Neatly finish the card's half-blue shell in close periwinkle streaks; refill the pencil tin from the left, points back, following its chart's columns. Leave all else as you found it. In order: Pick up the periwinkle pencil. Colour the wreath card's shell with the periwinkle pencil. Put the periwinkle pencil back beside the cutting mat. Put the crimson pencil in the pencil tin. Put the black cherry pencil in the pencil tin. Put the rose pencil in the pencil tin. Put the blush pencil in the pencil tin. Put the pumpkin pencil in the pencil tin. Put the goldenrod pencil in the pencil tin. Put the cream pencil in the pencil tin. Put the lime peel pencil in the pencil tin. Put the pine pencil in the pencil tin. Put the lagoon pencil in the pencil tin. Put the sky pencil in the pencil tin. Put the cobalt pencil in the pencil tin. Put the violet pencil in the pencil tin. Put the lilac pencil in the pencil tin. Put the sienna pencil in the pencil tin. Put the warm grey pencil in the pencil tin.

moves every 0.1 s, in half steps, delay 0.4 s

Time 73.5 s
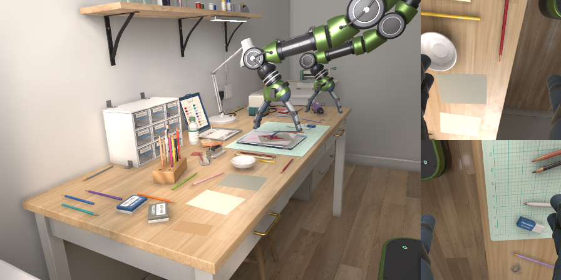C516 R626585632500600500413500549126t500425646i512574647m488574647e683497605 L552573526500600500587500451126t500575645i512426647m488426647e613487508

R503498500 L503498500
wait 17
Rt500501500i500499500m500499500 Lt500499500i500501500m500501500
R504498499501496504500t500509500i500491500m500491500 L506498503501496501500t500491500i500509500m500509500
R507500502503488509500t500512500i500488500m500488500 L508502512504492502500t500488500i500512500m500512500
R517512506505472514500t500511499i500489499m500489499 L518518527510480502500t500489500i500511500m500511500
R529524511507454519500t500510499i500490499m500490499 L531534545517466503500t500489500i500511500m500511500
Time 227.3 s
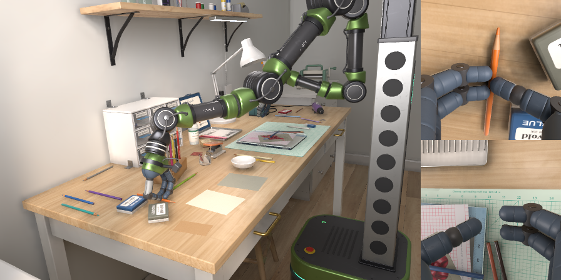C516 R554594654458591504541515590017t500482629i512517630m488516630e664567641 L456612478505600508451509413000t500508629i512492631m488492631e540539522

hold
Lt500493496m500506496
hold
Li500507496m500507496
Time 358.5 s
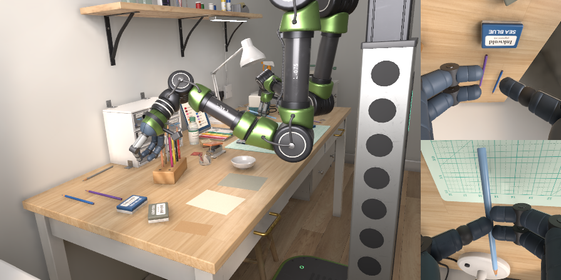C516 R558597676485596524452514413000t500493629i512508631m488508631e599565573 L446579475458591505459486410017t500517630i512484631m488483631e551567463

R353516444445498500500
R367522453449500496500
R391526463459500495500
R416528472469500494500
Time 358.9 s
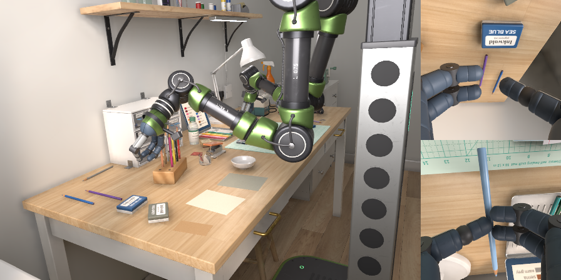C516 R533598663478598498453488412000t500493629i512508631m488508631e588561582 L446579475458591505459486410017t500517630i512484631m488483631e551567463

R445526483482502495500
R468520489489502497500
R486512494
hold
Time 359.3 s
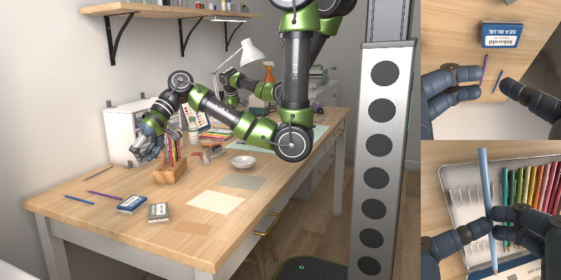C516 R513603656481595474453468418000t500493629i512508631m488508631e574553593 L446579475458591505459486410017t500517630i512484631m488483631e551567463

hold
hold
R501508501
R501518501
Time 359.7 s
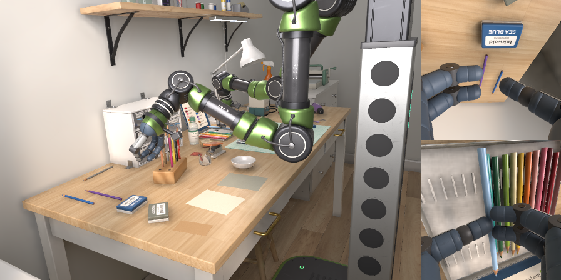C516 R509605654482593469451464420000t500493629i512508631m488508631e571550595 L446579475458591505459486410017t500517630i512484631m488483631e551567463

R501524501t500513491i500487492m500487492
R501526501
R500520500
R500516500
hold
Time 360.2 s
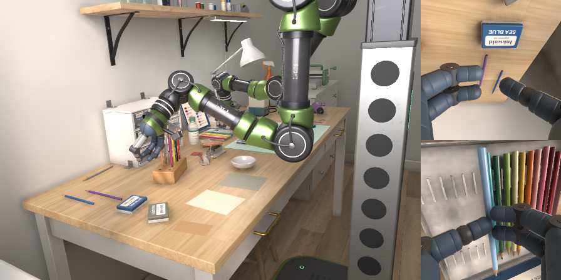C516 R509607654482593469451464420000t500493629i512508631m488508631e570550596 L446579475458591505459486410017t500517630i512484631m488483631e551567463

R501504499t500510493i500490494m500490494
Rt500504498i500497498m500497498
Rt500499500i500501500m500501500
Rt500498500i500502500m500502500
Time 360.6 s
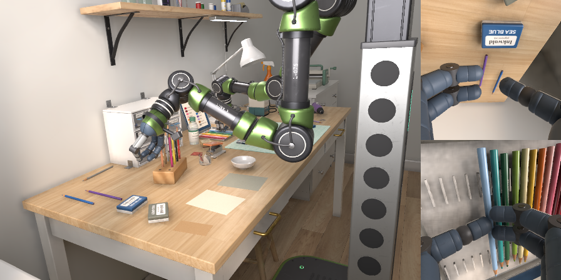C516 R509611655482593469451464420000t500492629i512507631m488507631e570550596 L446579475458591505459486410017t500517630i512484631m488483631e551567463

Rt500496500i500504500m500504500
Rt500493500i500506500m500506500
hold
hold
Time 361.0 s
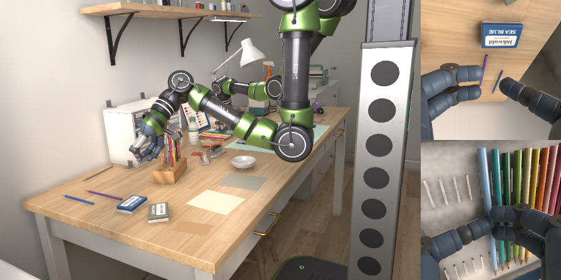C516 R509611655482593469451464420000t500492629i512508631m488508631e570550596 L446579475458591505459486410017t500517630i512484631m488483631e551567463

hold
hold
hold
hold
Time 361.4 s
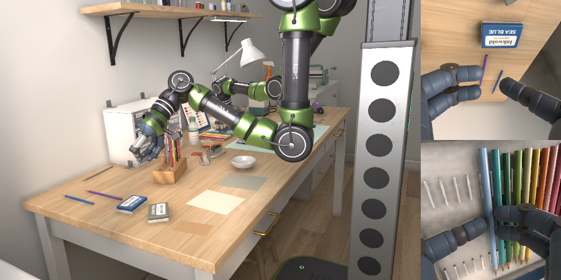C516 R509611655482593469451464420011t500486629i512513631m488513631e570550596 L446579475458591505459486410017t500517630i512484631m488483631e551567463

R501486499 L490498501500500497500
R501472499t500497501i500503500m500503500 L476500504496500493500
R500452494 L445512508492502483500
R499440493501500499500m500502500 L413530513488504473500
R499438496500500500500t500499500 L384548517485504461500
R500446500 L367560519486504453500
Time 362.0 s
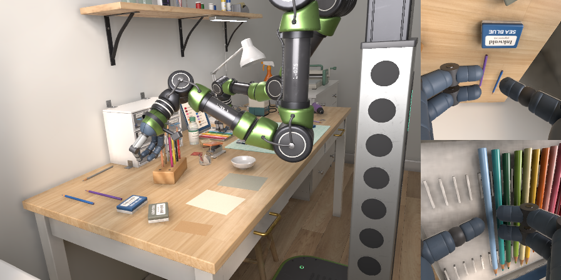C516 R509610655482593469451464420012t500485629i512514631m488514631e570550596 L445579475459591505459486410017t500517630i512484631m488483631e549567463

R503466503 L359564520488504453500
R503486503 L358562519494506459500
L364558519502506470500
L371554518508506482500
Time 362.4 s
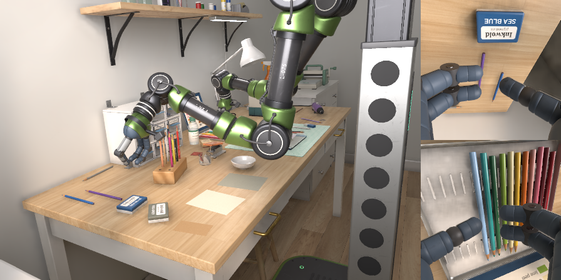C516 R508601654482594470451465420017t500482630i512517631m488516631e570550596 L431585477474597499455487412017t500517630i512484631m488483631e526563470

L392550517509504492500
L416546513
L449540510
L473532504
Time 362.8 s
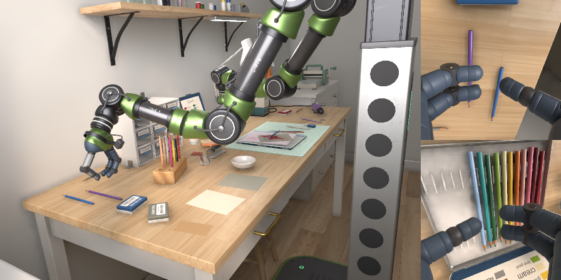C516 R508599655482593469451465420018t500482630i512517631m488516631e570550596 L408596480498600496450496413017t500517630i512484631m488483631e499550476

L490520501501500501500
L497508500
hold
hold
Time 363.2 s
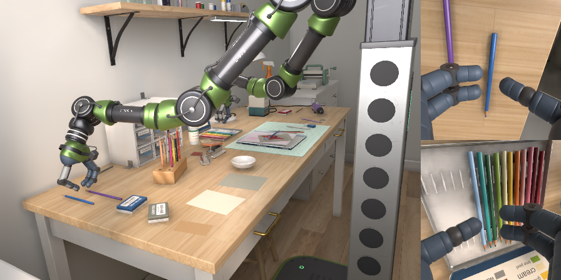C516 R508599655482593469451465420018t500482630i512517631m488516631e570550596 L395603483501600499449500414017t500517630i512484631m488483631e487541478

hold
L500500503
L497500506
L494504508
L494508508
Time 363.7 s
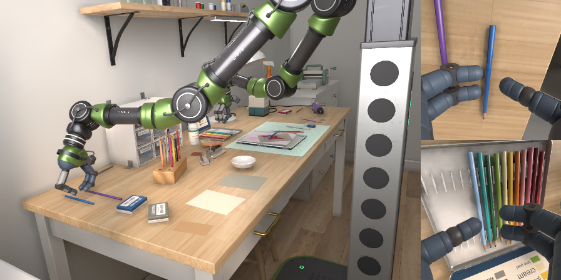C516 R509599655482593469451464420018t500482630i512517631m488516631e570550596 L394605483500600500449500414017t500517630i512484631m488483631e486540478

L497514506
L500520503
L501524499
L501524499501502501500
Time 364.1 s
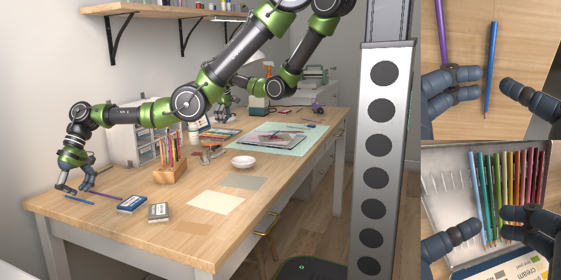C516 R508599655482593469451464420018t500482630i512517631m488516631e570550596 L392606484500600500449500414017t500517630i512484631m488483631e485539479

L501520499
L501514499
L503508500
L501504499
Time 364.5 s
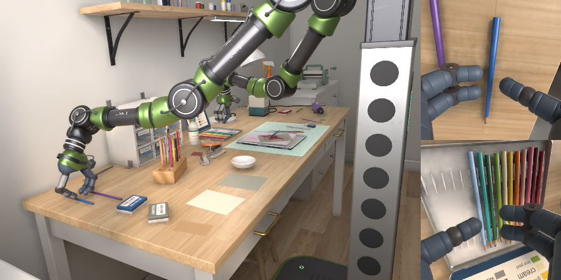C516 R508599655482593469451464420018t500482630i512517631m488516631e570550596 L392610484500600500449500414017t500517630i512484631m488483631e484537479

hold
hold
hold
Lt500496500i500505500m500504500
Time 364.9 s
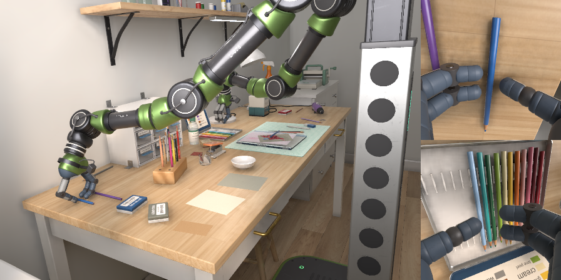C516 R508599655482593469451464420018t500482630i512517631m488516631e570550596 L392612484500600500448500414017t500517630i512484631m488483631e484537479

Lt500495500m500505500
Lt500495500i500505500m500505500
L503498500t500495500i500505500m500505500
Lt500495500i500505500m500505500
Lt500495500i500505500m500505500
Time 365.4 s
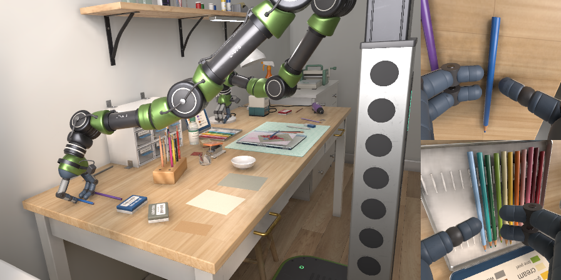C516 R508599655482593469451464420018t500482630i512517631m488516631e570550596 L392613484500600500448500414011t500514630i512487631m488486631e483537479

Lt500495500i500505500m500505500
L503500500t500497498i500503498m500502499
Lt500497497i500503497m500502498
hold
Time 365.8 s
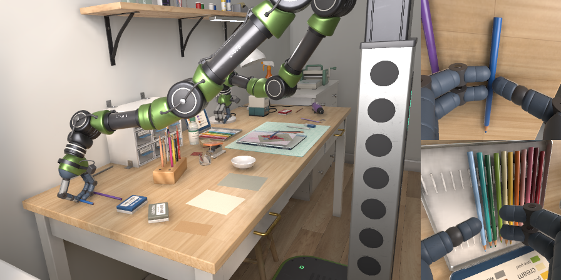C516 R508599655482593469451464420018t500482630i512517631m488516631e570550596 L392613484500600500448500414001t500509630i512492631m488491631e483537479

hold
L503500497t500498499
hold
hold
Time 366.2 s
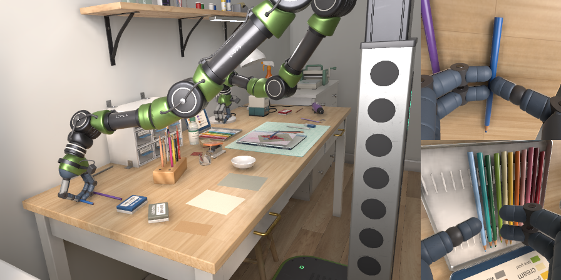C516 R509599655482593469451464420018t500482630i512517631m488516631e570550596 L392613484500600500448500414000t500508629i512492631m488492631e483537479

L501498499t500499500i500502499m500501499
L501496499t500500499i500501500m500501500
Lt500502500i500498500m500498500
Lt500499500i500502499m500502499
Lt500497499i500503498
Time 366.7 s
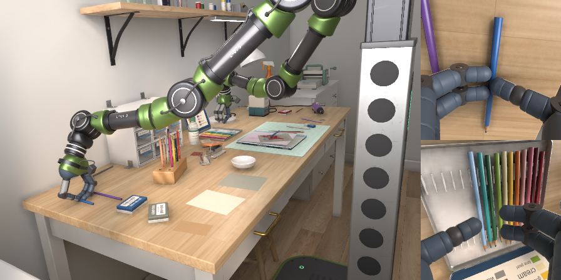C516 R509599655482593469451464420018t500482630i512517631m488516631e570550596 L392613484500600500448500414000t500508628i512492631m488492631e483537479

Lm500503499
hold
L504502499
Li500504498m500503498
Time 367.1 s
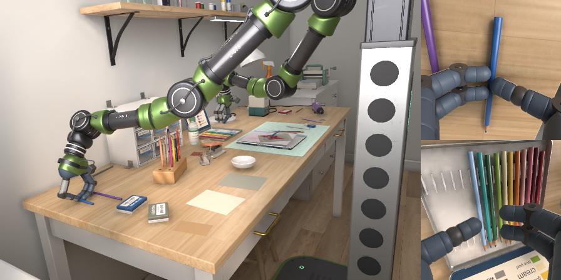C516 R508599655482593469451464420018t500482630i512517631m488516631e570550596 L392613484500600500448500414000t500508628i512492631m488492630e483537479

Lt500497498
hold
Lt500496498i500505498m500504498
hold
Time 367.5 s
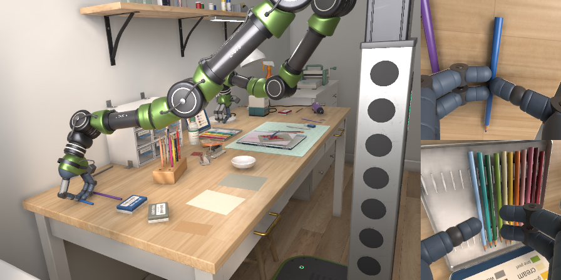C516 R509599655482593469451464420018t500482630i512517631m488516631e570550596 L392613484500600500448500414000t500507628i512492631m488492630e483537479

Lt500495497i500506497m500505497
hold
Lt500493497m500506497
hold
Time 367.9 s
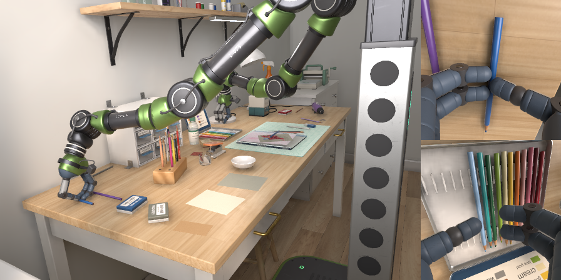C516 R509599655482593469451464420018t500482630i512517631m488516631e570550596 L392613484500600500448500414000t500508628i512492631m488492630e483537479

Lt500493495i500507496m500507496
hold
Lt500492494i500508495
hold
Lt500491495i500509495m500509495
hold
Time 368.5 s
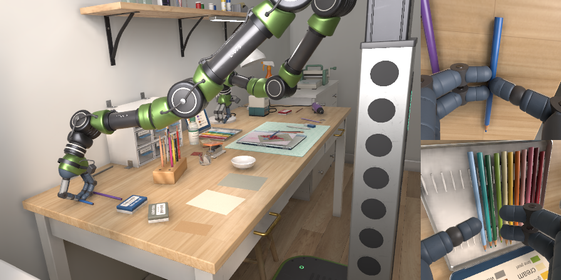C516 R509599655482593469451464420018t500482630i512517631m488516631e570550596 L392613484500600500448500414000t500507628i512492631m488492630e483537479

Lt500490494
Lt500489493i500510494m500510494
hold
hold
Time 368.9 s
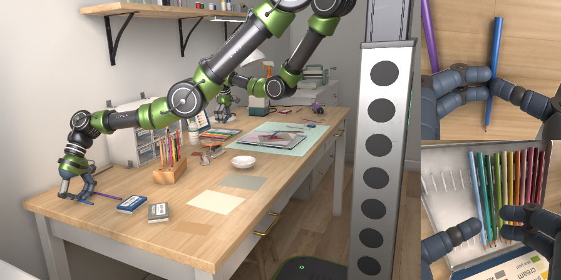C516 R509599655482593469451464420018t500482630i512517631m488516631e570550596 L392613484500600500448500414000t500507628i512492631m488492630e483537479

Lt500488492i500511493m500511493
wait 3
L503498500
L503494500
L503488500
L501482499
L501474499
R504496499 L504468499
R509488495 L509466497
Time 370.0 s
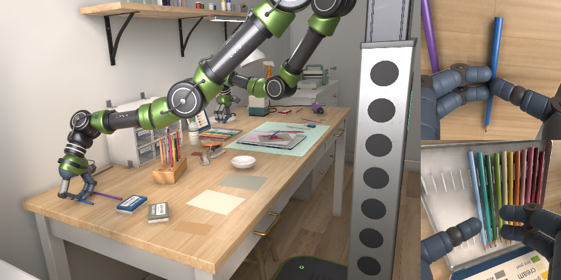C516 R508599655482593469451464420018t500482630i512517631m488516631e570550596 L392612484500600500448500414000t500507628i512492631m488492630e484537479

R519474491501498499500 L516468499
R544460477504494496500 L538466500497502500500
R574450465510488490500 L564460500497504500500
R609446457519478485500 L598456498496510498500
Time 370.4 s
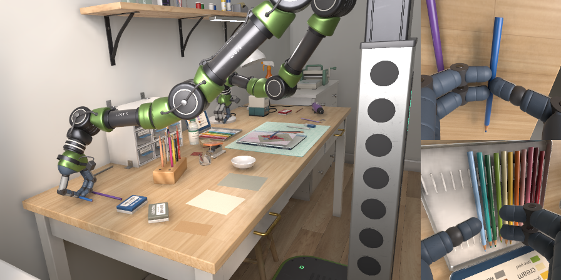C516 R509599655482593469451464420018t500482630i512517631m488516631e570550596 L392608484500600500448500414000t500507628i512492631m488492630e485539479

R634446458527468482500 L625454495494512497500
R639446467533462482500 L646456491492516497500
R634446478537460487500 L656460487492520497500
R611450486533466491500 L662466484490524496500
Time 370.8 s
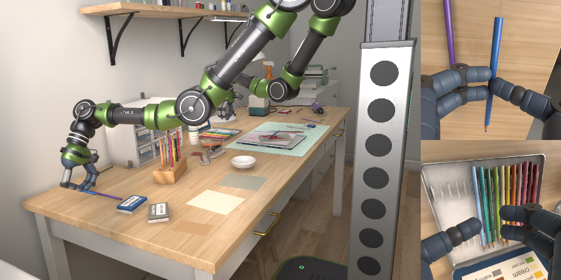C516 R516592651486595472454469417018t500482630i512517631m488516631e576555590 L398603484500600499447499415000t500507628i512492631m488492630e494547478

R588458488527472496500 L665472482489528494500
R558476489517482498500 L666478477490532493500
R537492490510490499500 L668482476490536493500
R519500493 L669488480495542491500
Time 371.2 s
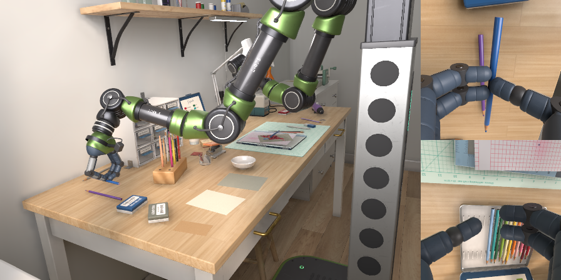C516 R538584647498599489470489405018t500482630i512517631m488516631e590563577 L422596483500600495439496421000t500507628i512492631m488492630e516560474

R509500497503498500500 L669494489499550493500
L667498510506554494500
L662500531511556497500i500512493m500512492
L649500555516550499500
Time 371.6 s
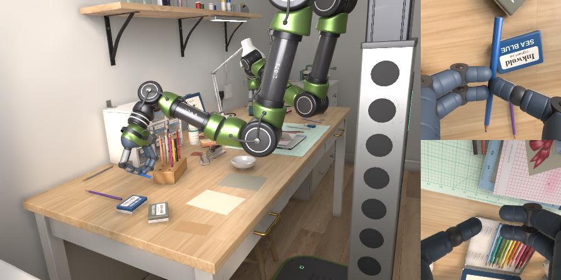C516 R548580645500600499480499402018t500482630i512517631m488516631e595565571 L449592480501599490426494433000t500507628i512492631m488492630e541566467

L633500567516540499500
L607504569513530499500
L585508560510520499500
L558512544507512499500
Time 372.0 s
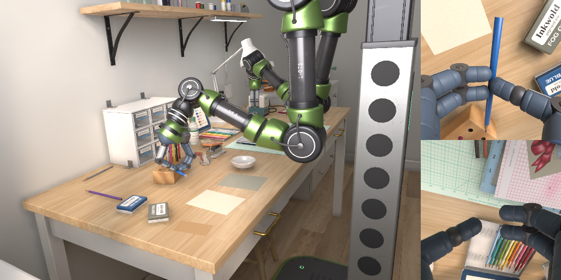C516 R549580645500600500481500402018t500482630i512517631m488516631e596565571 L476591482501600492409497458000t500507628i512492631m488492630e566565454

L535514528
L518510513504502499500
L508506506
L504502502
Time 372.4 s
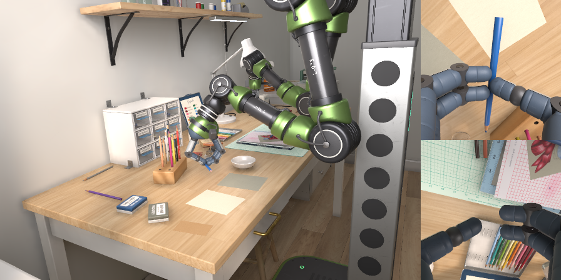C516 R549580645500600500481500402018t500482630i512517631m488516631e596565571 L493592493499600498403499475000t500508628i512492631m488492630e572562443

hold
hold
B500499499
B498492496
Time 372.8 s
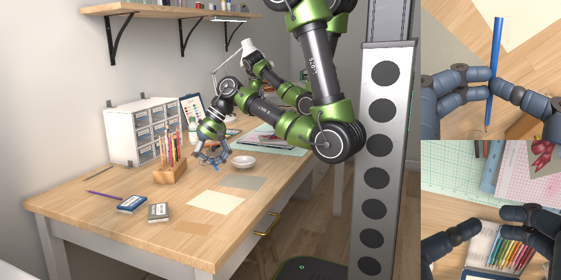C516 R549580645500600500481500402018t500482630i512517631m488516631e596565571 L497594496500600500403500476000t500508628i512492631m488492630e572561441

B495480489
B491465481
B488452475
B486444471
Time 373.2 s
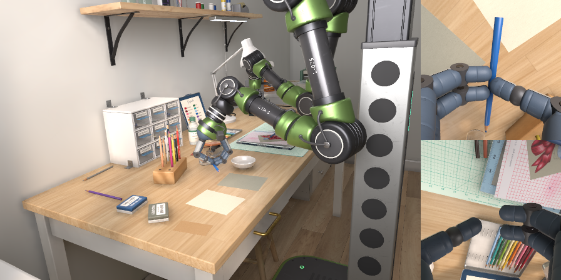C516 R550580646500600500480500402018t500482630i512517631m488516631e597565572 L497594497500600501403500476000t500508628i512492631m488492630e573561442

B485441469
B485443469
B487448472
B489458477
